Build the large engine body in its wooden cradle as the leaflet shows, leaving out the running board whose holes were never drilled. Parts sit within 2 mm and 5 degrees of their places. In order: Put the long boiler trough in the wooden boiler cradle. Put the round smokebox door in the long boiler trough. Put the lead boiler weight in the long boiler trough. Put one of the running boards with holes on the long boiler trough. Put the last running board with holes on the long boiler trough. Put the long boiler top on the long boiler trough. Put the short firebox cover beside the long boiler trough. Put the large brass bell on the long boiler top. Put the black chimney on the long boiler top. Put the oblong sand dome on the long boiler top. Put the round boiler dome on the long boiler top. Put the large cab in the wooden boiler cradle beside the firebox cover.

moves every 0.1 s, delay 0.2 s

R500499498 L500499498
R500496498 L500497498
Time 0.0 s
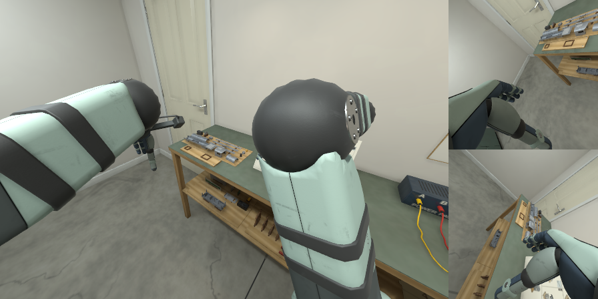C532 R540578353501600500447500585081t513490603i518589604m503590605r489590602e520515284 L449560337500600501553500415081t513510603i518411604m503411605r489410602e456521246 E468532

R500489499e500491501 L499490498e500492502
R499481499e500482501 L499481498e500483501
R499476498e500478501 L499476498e500479502
R500476497e500479501 L500477498e501480502
R500479498e499480502 L500480498e499480502
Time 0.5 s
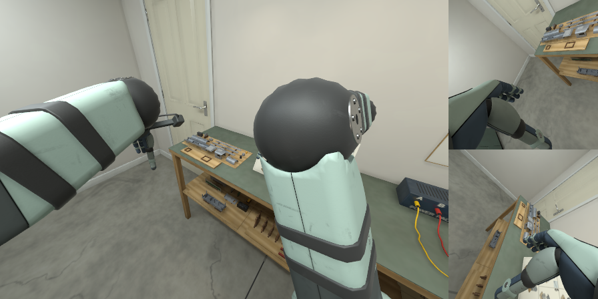C532 R540577353501600500447500585081t513490603i518589604m503590605r489590602e520516284 L449559337500600500553500415081t513510603i518411604m503411605r489410602e457522246 E468532

R500488499e499486503 L500488498e498485501
hold
hold
hold
hold
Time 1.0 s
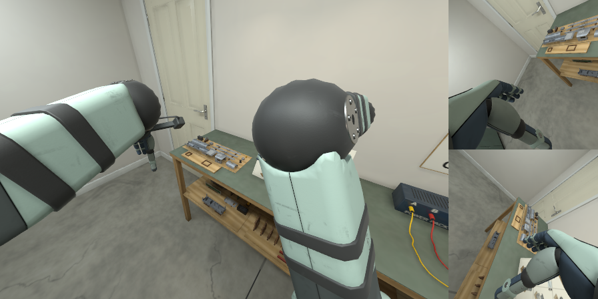C532 R540578353501600500447501585081t513490603i518589604m503590605r489590602e520515284 L449560337500600500553500415081t513510603i518411604m503411605r489410602e456521246 E468532

hold
B501501499
B504503496
B508507491
B513511486
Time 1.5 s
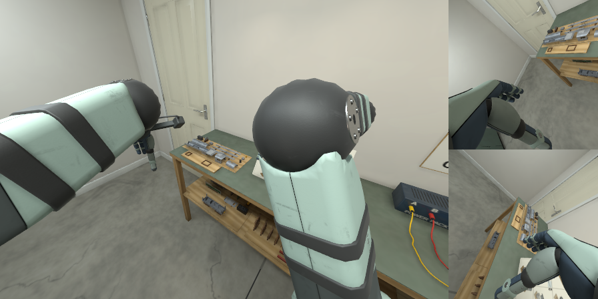C532 R540578353501600500447500585081t513490603i518589604m503590605r489590602e520515284 L449560337500600501553500415081t513510603i518411604m503411605r489410602e456521246 E468532

B517515481
B521518476
B525521472
B530524468
B534527464
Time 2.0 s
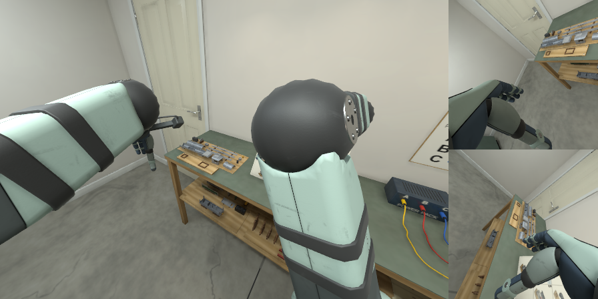C532 R540578353501600500447501585081t513490603i518589604m503590605r489590602e520515284 L448560338500600500553500415081t513510603i518411604m503411605r489410602e457521246 E468532

B537530459
B540532456
B543534453
B547537450
L500499499 B549539446
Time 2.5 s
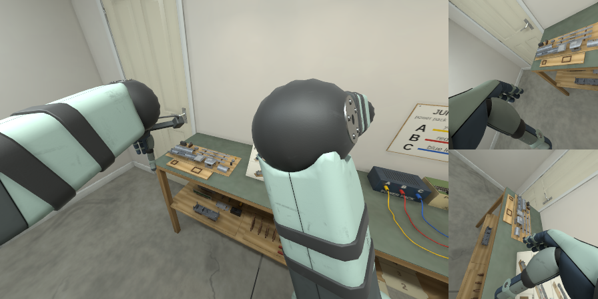C532 R540578353501600500447500585081t513490603i518589604m503590605r489590602e521515284 L449560338500600500553500415081t513510603i518411604m503411605r489410602e458521245 E468532

B552540444
B554542442
B556543440
B557544438
B558545438
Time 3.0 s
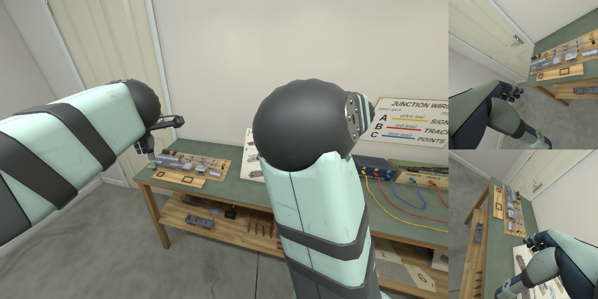C532 R540578353501600500447500585081t513490603i518589604m503590605r489590602e522515284 L449560338500600500553500415081t513510603i518411604m503411605r489410602e459521245 E468532

B559546437
B559545437
B559545436
B559545437
B558545438
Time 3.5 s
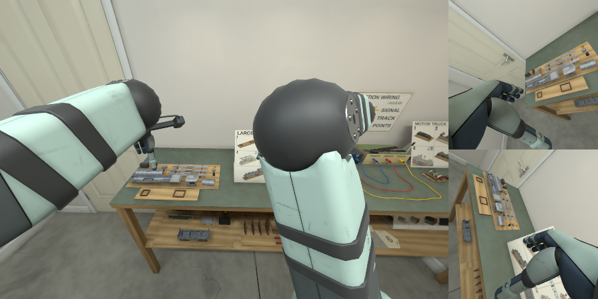C532 R540577353501600500447500585081t513490603i518589604m503590605r489590602e523515284 L449560338500600500553500415081t513510603i518411604m503411605r489410602e460521245 E468532

B557544439
B555543440
B554542442
B551541444
B549539446
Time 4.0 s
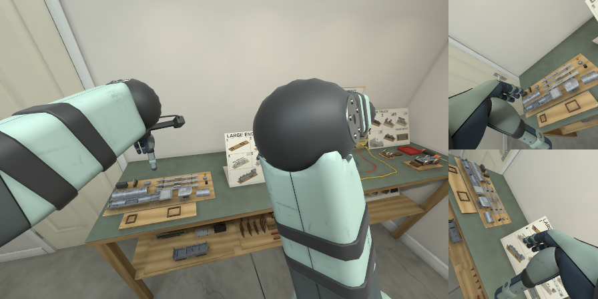C532 R540577353501600500447500585081t513490603i518589604m503590605r489590602e523515284 L449560338500600500553500415081t513510603i518411604m503411605r489410602e460521245 E468532

B546536450
B544534453
B540532456
B536530460
B533527464
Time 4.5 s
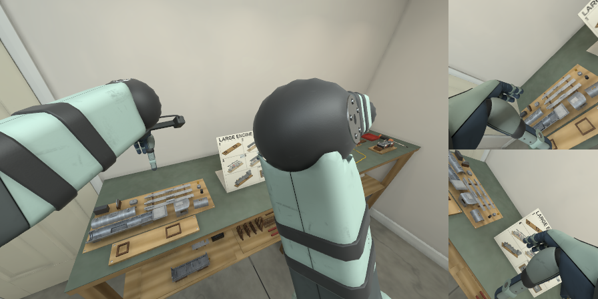C532 R541577353501600500447500585081t513490603i518589604m503590605r489590602e522515283 L449560337500600500553500415081t513510603i518411604m503411605r489410602e459521245 E468532

B529524468
B525520472
B521517477
B517514482
B512511487
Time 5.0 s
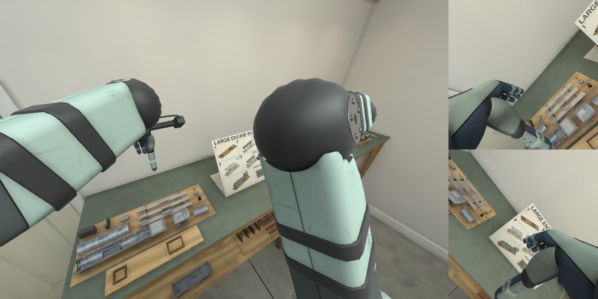C532 R541577353501600500447501585081t513490603i518589604m503590605r489590602e522515284 L449560337500600500553500415081t513510603i518411604m503411605r489410602e459521245 E468532

B507507491
B503503496
hold
hold
hold
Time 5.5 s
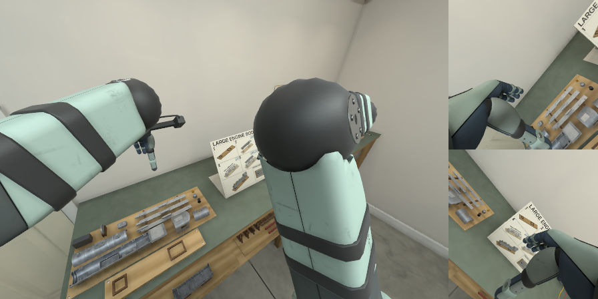C532 R541577353501600500447500585081t513490603i518589604m503590605r489590602e521515284 L449560337500600500553500415081t513510603i518411604m503411605r489410602e457521246 E468532

hold
hold
hold
hold
hold
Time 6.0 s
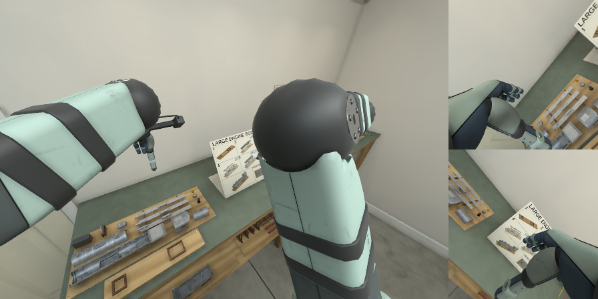C532 R540578353501600500447501585081t513490603i518589604m503590605r489590602e520515284 L449560337500600500553500415081t513510603i518411604m503411605r489410602e457521246 E468532

E506504
E527520
E558543
E588565
E603575
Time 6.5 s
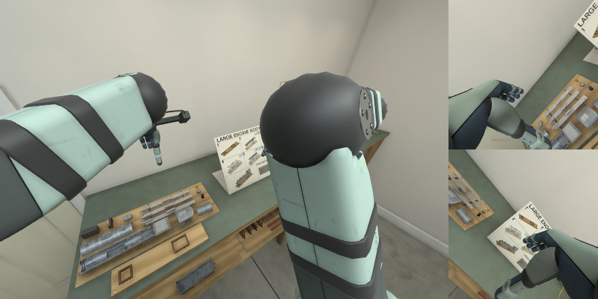C534 R547577351501600500452500588081t513490603i518589604m503590605r489590602e523514283 L455559341500600500548500412081t513510603i518411604m503411605r489410602e458520249 E471534

E598571
E571552
hold
hold
hold
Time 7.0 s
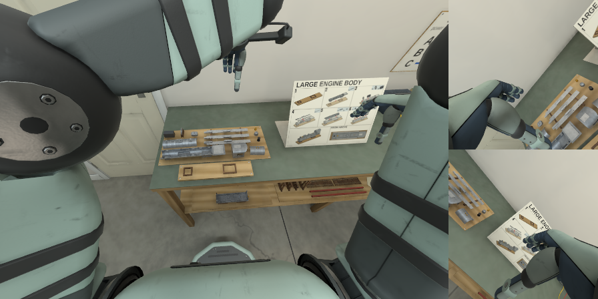C554 R598570321500600500497500600081t513490603i518589604m503590605r489590602e546507271 L511552353500600500503500400081t513510603i518411604m503411605r489410602e472513270 E498554

hold
hold
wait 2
B504501501
B511503504
B517504507
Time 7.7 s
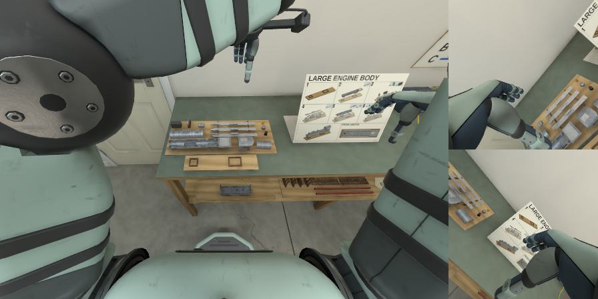C555 R601569318500600500500500600081t513490603i518589604m503590605r489590602e547507270 L515551353500600500500500400081t513510603i518411604m503411605r489410602e473513272 E500555

B516504506
hold
hold
hold
hold
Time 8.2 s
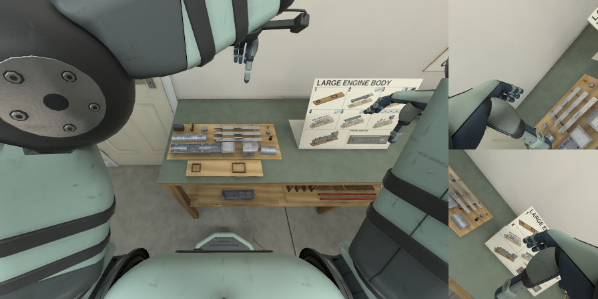C556 R601570317501600499500501600081t513490603i518589604m503590605r489590602e548507267 L515552353501600499500499400081t513510603i518411604m503411605r489410602e474513269 E500555

hold
hold
hold
hold
hold
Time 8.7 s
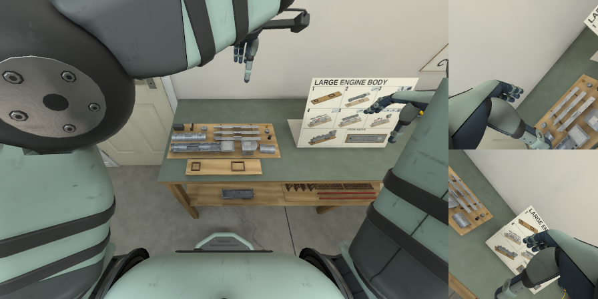C555 R601569318500600499500501600081t513490603i518589604m503590605r489590602e547507270 L515552353500600500500500400081t513510603i518411604m503411605r489410602e473513272 E500555

hold
R499499498
Lr500504501
L498501501i501500500m501500500r500524499
Li502500500r501551481
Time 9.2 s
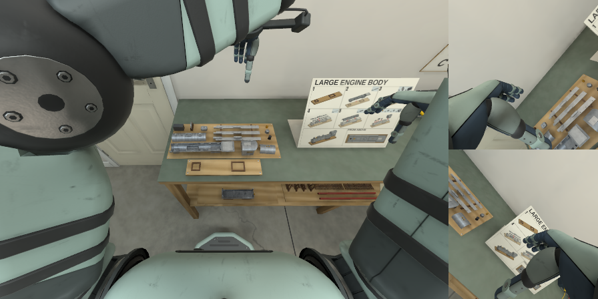C555 R601569318500600500500500600081t513490603i518589604m503590605r489590602e547507270 L515551353500600500500500400081t513510603i518411604m503411605r489410602e473513272 E500555

Lm502500500r502551460
Lr503531456
hold
hold
Lr500500496
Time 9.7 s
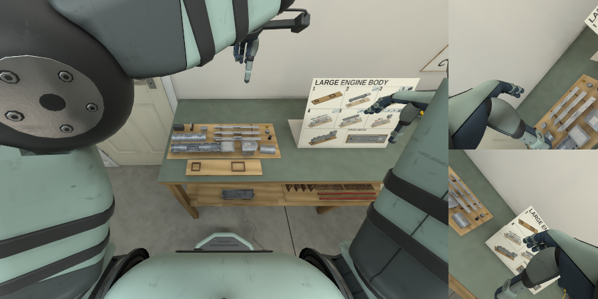C555 R601569318500600500500500600081t513490603i518589604m503590605r489590602e547507270 L515551353500600500500500400081t513510603i520411604m505411605r492466563e473513272 E500555

hold
Rr500496501
Ri501500500m501500500r500476499
Ri502500500r501449481
Rm502500500r502449459
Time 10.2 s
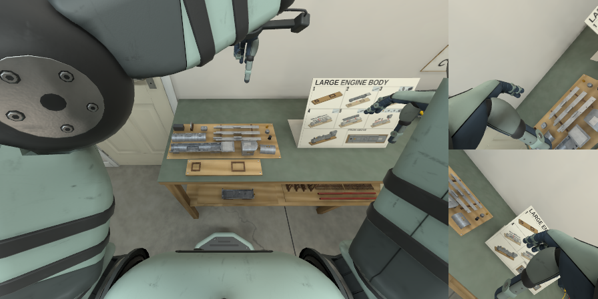C555 R601569318500600499500501600081t513490603i518589604m503590605r489588603e547507270 L515551353500600500500500400081t513511603i520411604m505411605r492466556e473513272 E500555

Rr503470458
Rr502492471
Rr500499488
Rr500500495
L493505499t500497501i500505501m500503500
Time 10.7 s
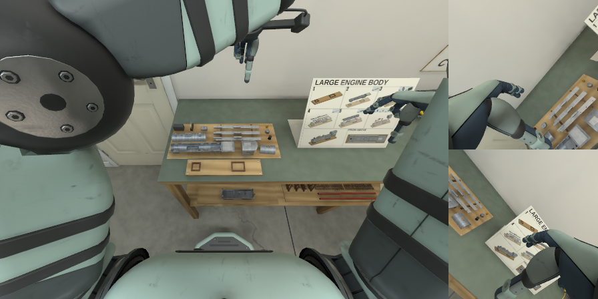C555 R601569318500600500500500600081t513489603i520589604m505590605r492534559e547507270 L515551353500600500500500400081t513511603i520411604m505411605r492466556e473513272 E500555

Rr500500499 L479519498t500494501i500509501m500506500
L466531497t500491501i500511501m500509500
L461536497t500490501i500505500m500511500
L462537497t500495500i500504500m500505500
L463536497t500496500i500503500m500505500
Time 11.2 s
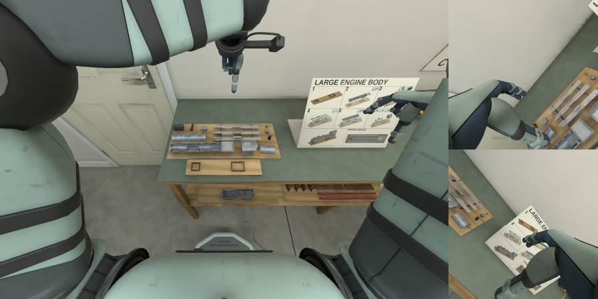C555 R601569318500600500500500600081t513489603i520589604m505590605r492534556e547507270 L505561353500600500500500400072t513503605i520421606m505418605r492466556e463510273 E500555

L464536497500499500500t500499500i500501500m500501500
L464536497t500488500i500506500m500507499r500500499
L463536497t500498500i500501500m500502500r500500499
L462536497499500500500t500491500i500504500m500505500
L462536497t500504500i500498500m500498501r500500501
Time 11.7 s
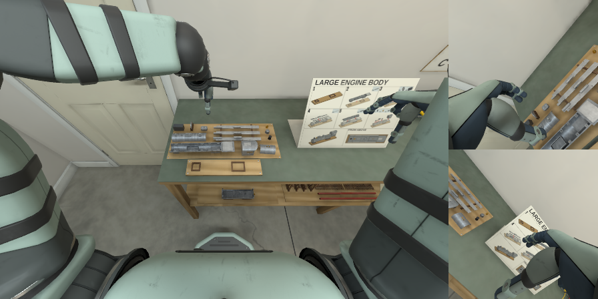C555 R601569318500600500500500600081t513489603i520589604m505590605r492534556e547507270 L486581352501600500501500400056t513494605i520426605m505426605r492466555e444511277 E500555

L463535497r500500501
L464536497
L464536497500499500500
L464536498e472520509
L463535498
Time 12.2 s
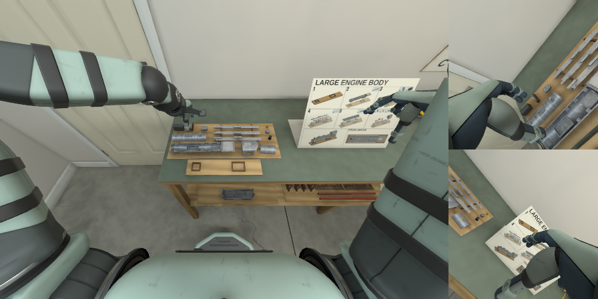C555 R601569318500600500500500600081t513489603i520589604m505590605r492534556e547507270 L467601351501600499501499400059t513496605i520425606m505425606r492466556e429516281 E500555

L464536497
L465536497
L472533498
L485524498
L495515499
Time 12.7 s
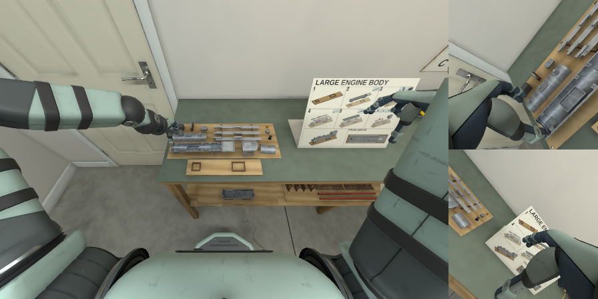C555 R601569318501600500500500600081t513489603i520589604m505590605r492534556e548507270 L447621350500600499502499400059t513497605i520425606m505425606r492466556e414527284 E500555

L500506499
hold
hold
hold
hold
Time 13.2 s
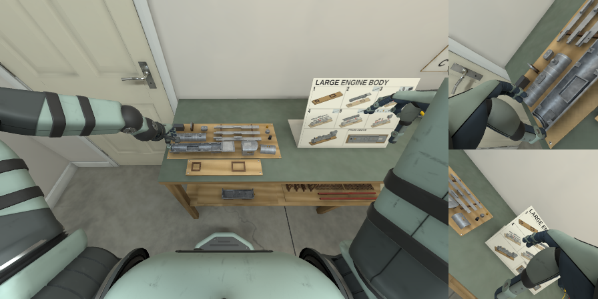C555 R601569318500600500500500600081t513489603i520589604m505590605r492534556e547507270 L445627350500600499502499400059t513497605i520425606m505425606r492466556e411532286 E500555

hold
hold
L500498498
hold
hold
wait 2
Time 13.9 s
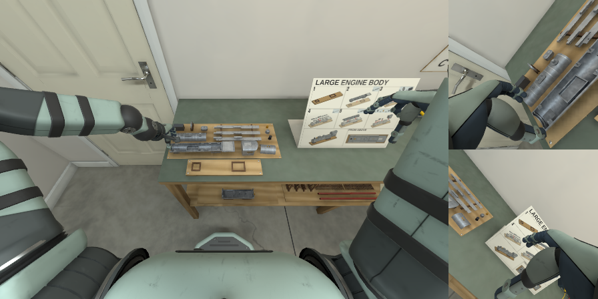C555 R601569318501600500500500600081t513489603i520589604m505590605r492534556e548507270 L445626350500600499502499400059t513497605i520425606m505425606r492466556e411531286 E500555

R500500499
R499502501499499500500
R498506503498498500500
R496510506497497500500e502502505
R495514509497495499500e503502505
R493518511496494499500e504503507
R490522513495493500500e505505509
